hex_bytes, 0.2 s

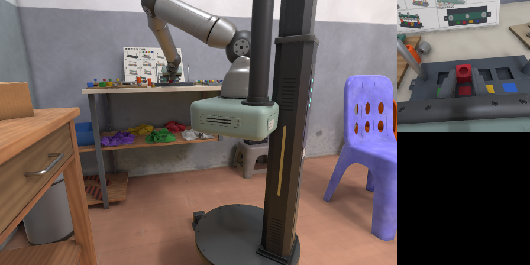R -177 32 1419, -21 47 86, 97 0 24, 26. Base. Camera 876, 0 26 97, 100 1 0

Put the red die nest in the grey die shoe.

7D9800818800800800FFF800800800
